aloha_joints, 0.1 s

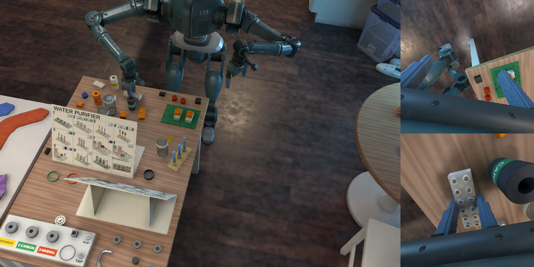R joints 73 62 -97 115 -108 73 -24, 385 -271 40, 1 0 -100, 98 -18 1, 31. L joints 72 68 -57 127 95 -107 -66, 347 277 242, 0 0 -100, 83 -56 0, 110. Torso joints 376. Base. Camera 1658 308 1567, -58 -9 -81, -20 98 4
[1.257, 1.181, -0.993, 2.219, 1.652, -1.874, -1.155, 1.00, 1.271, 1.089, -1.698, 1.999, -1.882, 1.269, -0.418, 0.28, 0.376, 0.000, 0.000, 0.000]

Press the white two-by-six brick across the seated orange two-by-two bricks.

[1.257, 1.182, -0.993, 2.218, 1.652, -1.873, -1.157, 1.00, 1.318, 1.025, -1.657, 2.082, -1.840, 1.367, -0.313, 0.00, 0.376, 0.000, 0.000, 0.000]
